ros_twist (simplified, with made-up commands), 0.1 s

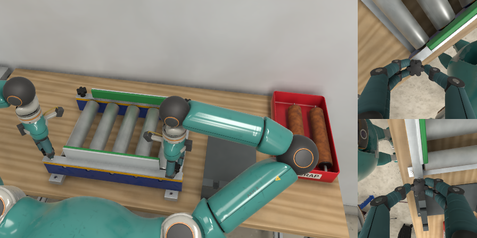R 300 -174 135, 0 1 -100, 100 -8 0, 25, tips 0 -20 145, 12 22 146, -12 21 146. L 302 205 135, -1 0 -100, -70 -72 1, 25, tips 0 21 145, 12 -21 146, -12 -21 146. Base. Camera -211 -262 920, 66 10 -74, 15 -99 1

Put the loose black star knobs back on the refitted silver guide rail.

right_twist: {linear: {x: 0.002, y: 0.004, z: -0.002}, angular: {x: 0.00, y: 0.00, z: 0.00}}
right_gripper: {position: 0.010}
right_thumb: {thumb_x: 0.000, thumb_y: 0.000, thumb_z: 0.000}
right_index: {index_x: 0.000, index_y: 0.000, index_z: 0.000}
right_middle: {middle_x: 0.000, middle_y: 0.000, middle_z: 0.000}
left_twist: {linear: {x: 0.000, y: 0.000, z: 0.000}, angular: {x: 0.00, y: 0.00, z: 0.00}}
left_gripper: {position: 0.010}
left_thumb: {thumb_x: 0.000, thumb_y: 0.000, thumb_z: 0.000}
left_index: {index_x: 0.000, index_y: 0.000, index_z: 0.000}
left_middle: {middle_x: 0.000, middle_y: 0.000, middle_z: 0.000}
cmd_vel: {linear: {x: 0.000, y: 0.000}, angular: {z: 0.00}}
